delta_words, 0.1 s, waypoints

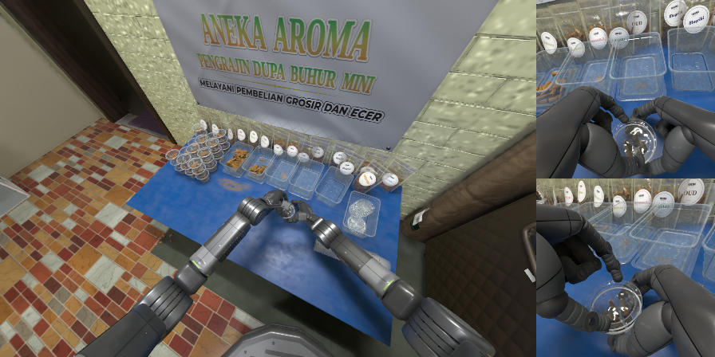R 36 717 326, -67 72 17, 25 0 97, 44, tips 15 15 124, 24 75 125, 6 73 125, -10 42 56, -22 42 51. L 26 668 327, 42 90 -6, -13 0 -99, 32, tips 16 -14 124, 16 -77 125, 6 -45 62, -10 -43 56, -22 -41 51. Camera 1028, -6 81 58, 100 7 0

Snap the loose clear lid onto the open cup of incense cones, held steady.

R right 0 tipright 1 close 14t501512499i499493499m500496499r500500500l500500500 L down 6 away 1 tipaway 0 close 15t500492499i501508499m500500500r500501500l501501502
